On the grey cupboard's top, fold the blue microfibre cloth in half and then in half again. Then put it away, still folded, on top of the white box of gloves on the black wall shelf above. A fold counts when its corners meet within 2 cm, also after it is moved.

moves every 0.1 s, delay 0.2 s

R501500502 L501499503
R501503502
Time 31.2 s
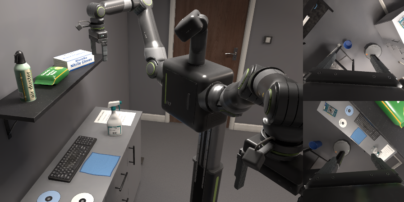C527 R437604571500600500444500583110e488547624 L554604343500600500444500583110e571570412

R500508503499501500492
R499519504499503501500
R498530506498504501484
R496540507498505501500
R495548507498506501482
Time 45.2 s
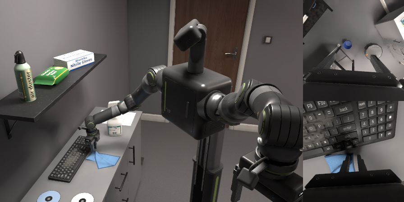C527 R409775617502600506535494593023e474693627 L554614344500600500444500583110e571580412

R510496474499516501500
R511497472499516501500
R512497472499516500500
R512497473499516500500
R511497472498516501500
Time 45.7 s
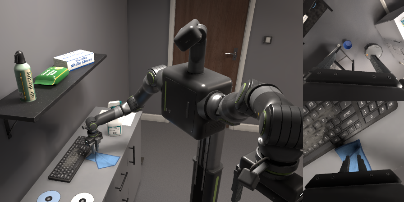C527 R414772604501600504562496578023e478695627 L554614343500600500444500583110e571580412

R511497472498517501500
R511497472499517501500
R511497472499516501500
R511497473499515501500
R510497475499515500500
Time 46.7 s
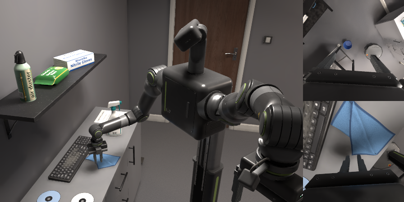C527 R423769578499600501593500537023e486705615 L554614343500600500444500583110e571580412

R500500501
R500500501
R500504501
R499509501
R498515502
R498519502500501500500
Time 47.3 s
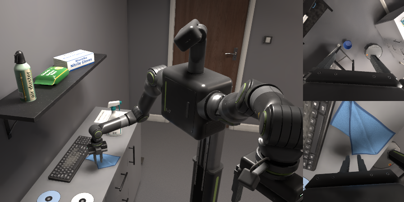C527 R423770577500600500593500536023e486705615 L554614343500600500444500583110e571580412

R499518501
R500513501
R500509502
R501507501500500500492
R502504501
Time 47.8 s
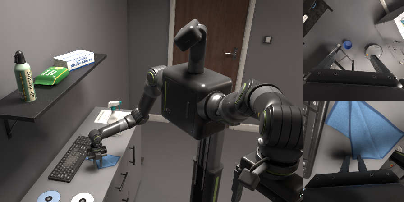C527 R422778578500600500594500535023e485707611 L554614343500600500444500583110e571580412

R503502502500500500486
R504502503
R505502503500501500483
R504502503
R504502503499500500500
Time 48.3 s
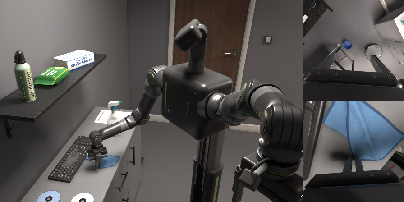C527 R423780578500600501594500535008e486707610 L554614343500600500444500583110e571580412

R504502502
R503502502500500500500
hold
hold
R503497503500498500500
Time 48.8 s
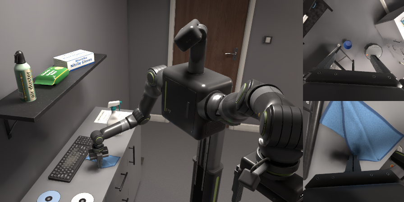C527 R424780578500600500594500535001e487707611 L554614343500600500444500583110e571580412

R506491505499495500500
R508482508497492501500
R510476512495489502500
R512476513494486502500
R513479513493485503500
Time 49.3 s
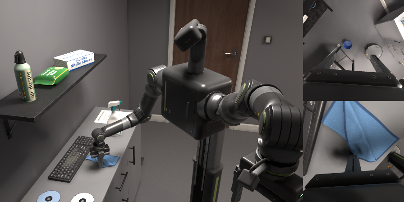C527 R426776580499600498591502541001e489706616 L554614343500600500444500583110e571580412

R512483513492485503500
R512487513492484503500
R512490513493485505500
R513493513492486506500
R513497513492486505500
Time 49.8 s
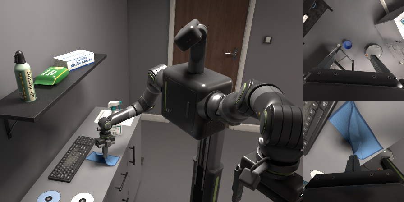C527 R433766587496599484575513564001e495696634 L554614343500600500444500583110e571580412

R512501513492486506500
R512503512492486506500
R512504512492486506500
R510503509493489505500
R507502507496492504500
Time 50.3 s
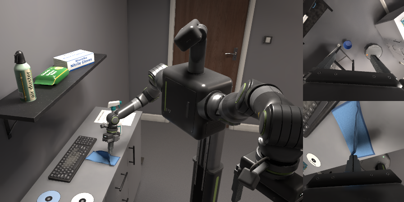C527 R440765593491595469553531579001e502686646 L554614344500600500444500583110e571580412

R504500504498496502500
hold
hold
hold
hold
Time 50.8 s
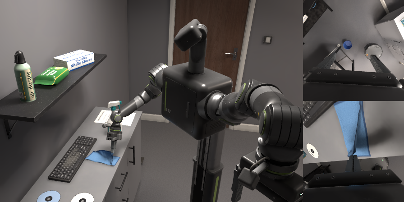C527 R443765596490591461541540582001e505682649 L554614344500600500444500583110e570580412

hold
R503504502498497502500
R507508503495494505500
R511513505493492507500
R513517507492491508500
R511517508493492508500
R508515509494495506500
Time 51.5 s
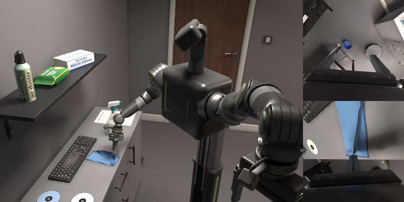C527 R445769597488588454532547582001e508683649 L554614343500600500444500583110e570580412

R505513508496497503500
R502511506498499501513
R501506503499500500500
R501501502
hold
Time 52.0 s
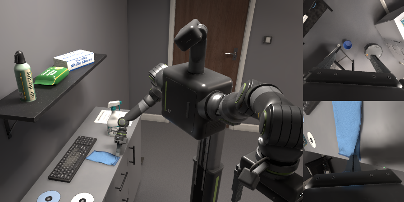C527 R449777601485582445521557579001e512686646 L554614344500600500444500583110e570580412

hold
R501500500503500499500
R501500500507500498504
R500500500512500497500
R500501501515499496500
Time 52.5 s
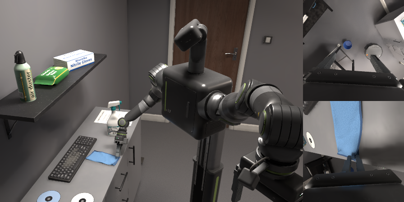C527 R449778601486583446522556580014e512687646 L554614344500600500444500583110e570580412

R500501501515500496500
R501502501516500496504
R501502501516500496500
R500502501516500496500
R501503503516500496500
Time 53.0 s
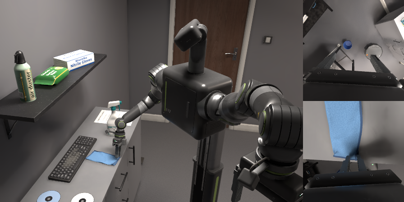C527 R449778601491594467524534591022e511689644 L554614343500600500444500583110e570580412

R502503505515500496500
R503501510514500497500
R504501514512500497500
R505502512508500498500
R505502509504500499500
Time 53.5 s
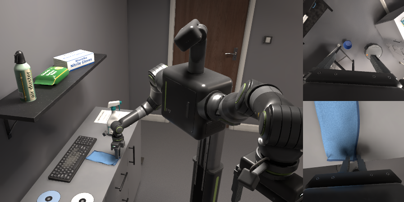C527 R450779604499600499526501597022e509696636 L554614343500600500444500583110e570580412

hold
hold
R501497501499497500500
R500492501497493500500
R498487501496488501500
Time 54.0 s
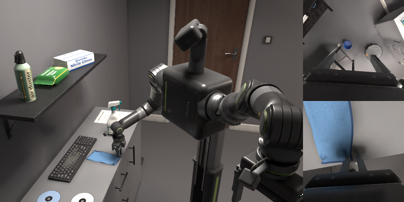C527 R451780607501600507526493596022e510697636 L554614343500600500444500583110e571580412

R495485501496485501503
R490489500497484500500
R485493499498483500504
R483496499499482500500
R482497500500483500505
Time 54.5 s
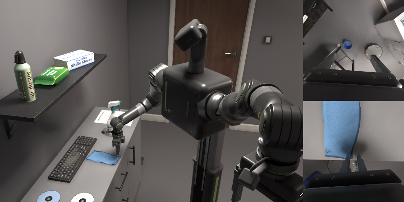C527 R449774607500600501503499600022e507692641 L554614344500600500444500583110e570580412

R482498500500483500500
R482498500500483500506
R482498500500483500500
R482497499500483501500
R482497499500483501500
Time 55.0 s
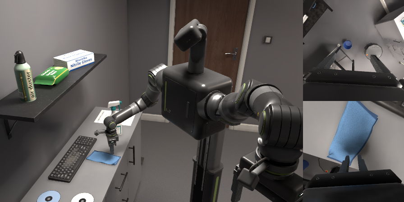C527 R439772607500600500470500595028e499692639 L554614343500600500444500583110e570580412

R482498500500483500500
R482498500500483500500
R482498500500483500503
R482498499500482500500
R482498499500482500504
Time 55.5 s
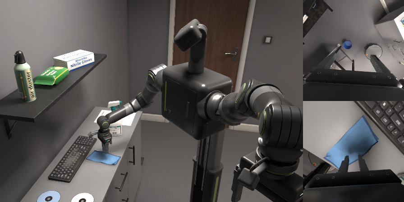C527 R428771606500600500441500581028e491693636 L554614343500600500444500583110e571580412

R482497500500483500500
R482497500500483501504
R483498499500483501500
R483498499500483500500
R482497499500483500500
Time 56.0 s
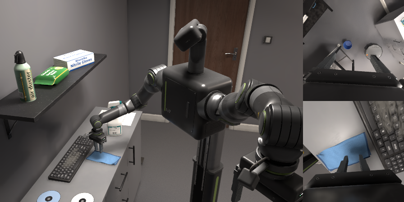C527 R418770606500600500417500556033e482693632 L554614343500600500444500583110e571580412

R483497500500484500500
R487498500500487500500
R491499500500491501500
R496499500500495501500
hold
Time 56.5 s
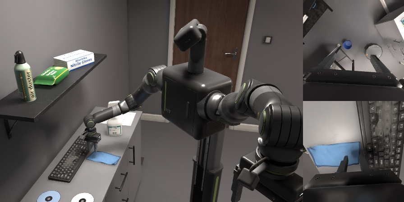C527 R409769605500600500404500529033e475693628 L554614343500600500444500583110e571580412

hold
hold
R500504501500501500500
R500509502500501499500
R499515503499502498500
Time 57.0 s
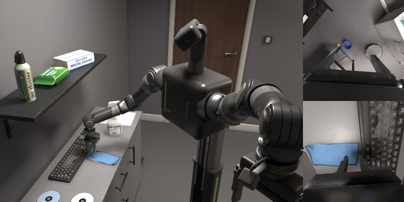C527 R407769605500600500403500525033e474693627 L554614343500600500444500583110e571580412

R499520503499503498500
R500518502
R500512501500501500500
R501509502
R501507501500501500493
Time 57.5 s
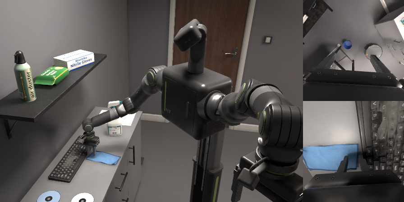C527 R407777606503600499404503528033e472695622 L554614343500600500444500583110e571580412

R502503500
R504502500500500500490
R505502500500500500490
R506502499500500500490
R507502499
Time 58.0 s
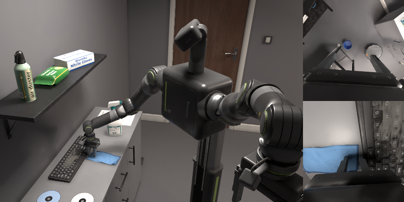C527 R407780606502600499404502529034e472696620 L554614343500600500444500583110e571580412

R507502500500500499500
R507502500
R506502499500500499490
R505502500500500499490
R503502501500500499492
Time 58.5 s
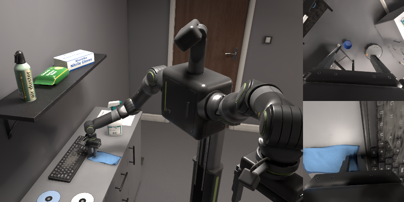C527 R409780605502600499404502529024e474697621 L554614343500600500444500583110e571580412

R502502501500500500493
hold
R503498501501500502500
R505493500501500505500
R508485499502500509500
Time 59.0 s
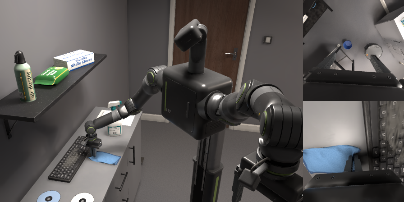C527 R410780605502600500404502529006e474697622 L554614343500600500444500583110e571580412

R510479499503500512500
R509481499503500510500
R506487499502500507500
R502493499
R500498500
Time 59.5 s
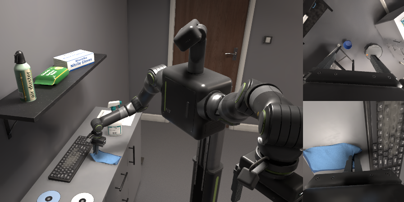C527 R414773604486599504405486529005e485696630 L554614344500600500444500583110e571580412

hold
hold
hold
hold
R504498500501500503500
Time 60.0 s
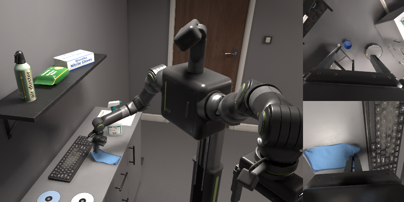C527 R414771604484599505406483529005e487696631 L554614343500600500444500583110e571580412

R507496499502500505500
R512493498502500509500
R515489496503500512500
R517488496504501513500
R516488497504500513500
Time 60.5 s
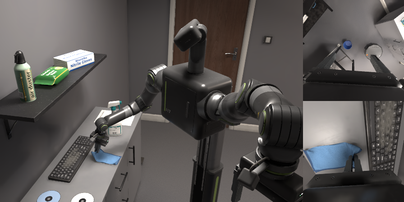C527 R417769603476597508407475528005e492696633 L554614343500600500444500583110e571580412

R513491498503500510500
R508494498501500506500
R503498499500500503500
R501500501
hold
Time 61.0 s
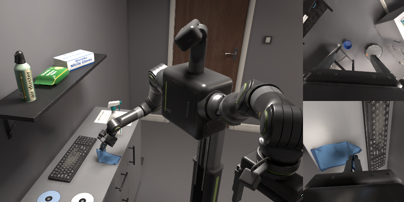C527 R424764601457589513414455526006e506698634 L554614343500600500444500583110e571580412

hold
hold
hold
R503500500501500502500
R507501499501500504500
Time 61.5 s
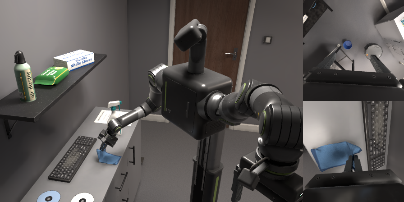C527 R424764601457589513415455526006e507698634 L554614343500600500444500583110e571580412

R513501497502500507500
R518502496503500509500
R521502495503500510500
R520502496503500510500
R514501497502500508500
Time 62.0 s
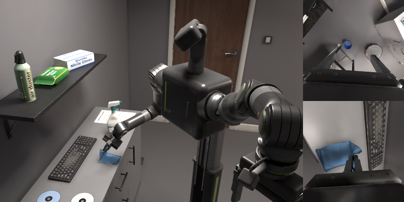C527 R430765599447583517420444524006e517701630 L554614343500600500444500583110e571580412

R509500499501500505500
R504500500
R501501501500500501500
hold
hold
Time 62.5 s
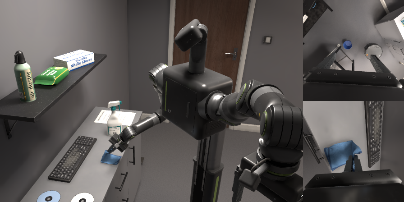C527 R436765598439577519427436522006e530703624 L554614343500600500444500583110e570580412

hold
hold
R500500501
R499501502
hold
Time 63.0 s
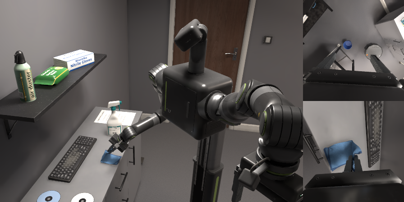C527 R436765598438576519427435522006e530703624 L554614343500600500444500583110e570580412

hold
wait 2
R503502500
R507504499500500501500
R513508498501500503500
R518512497501500504500
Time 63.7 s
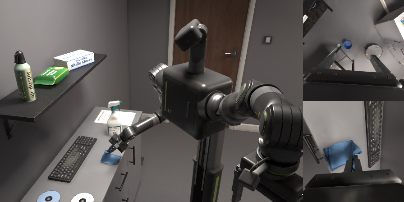C527 R436766598438576519427435522006e530703624 L554614343500600500444500583110e570580412

R518513497501500504500
R514512497501500503500
R511513498
R509514499
R507512500
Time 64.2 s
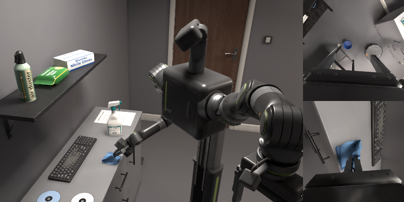C527 R444771596434572521431431521006e540704616 L555614343500600500444500583110e570580412

R505508500500500500508
R503504501
R501501501
hold
hold
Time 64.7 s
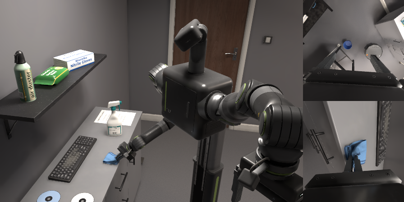C527 R447777595434572521431431521006e542705613 L554614343500600500444500583110e570580412

hold
hold
hold
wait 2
R500500501499500500504
R501498501497502499500
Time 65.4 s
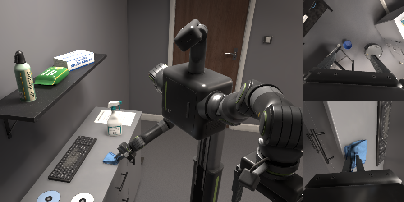C527 R448777595434572521431431521014e542705613 L554614343500600500444500583110e570580412

R502495502495505497507
R503492501492507494500
R503490500490509492505
R502491500490511492500
R501493501490513492504
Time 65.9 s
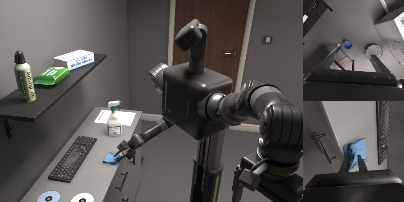C527 R448775595439576519430436530025e541704615 L554614343500600500444500583110e570580412

R500495502491514493500
R499497502493514495504
R498499502493515495500
R498499502493516495503
R498500502494516496500
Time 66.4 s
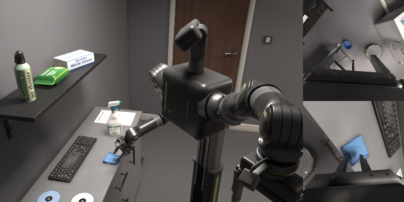C527 R449771595454587518433452557038e534703621 L554614343500600500444500583110e570580412

R497500503494515496503
R497501503494515495500
R497501502494516495503
R498500502494516496500
R498500503494516496503
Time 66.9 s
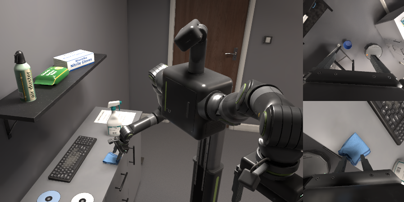C527 R447771596467592519451466580044e525704624 L554614343500600500444500583110e570580412

R498500502494516496500
R497500502494515496503
R497500502494515496500
R497500501494516495504
R498500501494516495500
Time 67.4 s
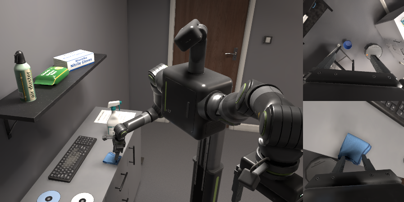C527 R446771596480597517476479595053e516703627 L554614343500600500444500583110e570580412

R497500501494515496503
R497500502494515496500
R497500501493516496503
R497500500493516496500
R497499501494515496500
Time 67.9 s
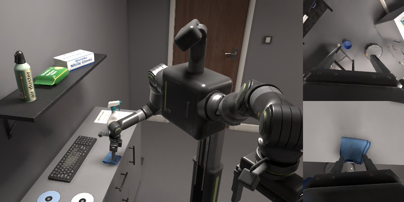C527 R444771596492599510504491599060e508700631 L554614343500600500444500583110e571580412

R498499501496512497500
R499500501497508498500
R500500501498504499500
hold
hold
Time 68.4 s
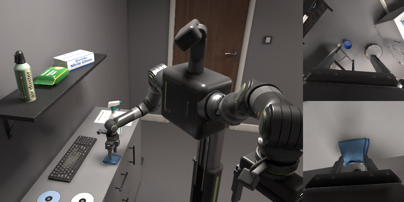C527 R442771596499600502527499596063e502698634 L554614343500600500444500583110e571580412

R501505501500499500500
R501510500500497500500
R501514500500497500500
R502515500500497500500
R504514500
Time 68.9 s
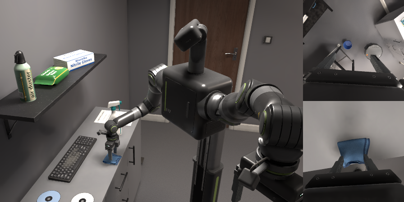C527 R442774596500600501527500596063e503698633 L554614343500600500444500583110e571580412

R507512499
R512507498499498500500
R515502499500497500500
R517502498500497500500
R518502498499497500500
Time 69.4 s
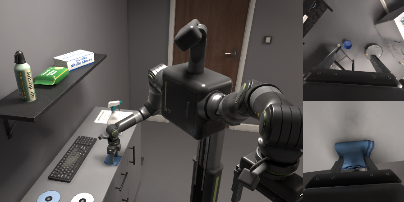C527 R445780595500600500523500597063e506701629 L554614343500600500444500583110e571580412

R516502499499497500500
R513502499
R507502500
R503501501
R501496502497500500500
